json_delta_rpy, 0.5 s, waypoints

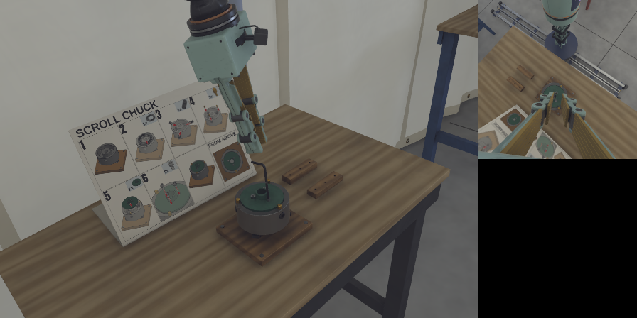R 421 -578 1135, -17 15 -97, 87 49 -7, 22. Camera 922 -4 1597, -52 -65 -56, -75 66 -8

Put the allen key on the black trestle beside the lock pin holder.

{"arm": {"position": {"x": 29.8, "y": -12.2, "z": -42.8}, "rotation": {"roll": 20.8, "pitch": 10.4, "yaw": 28.3}}}
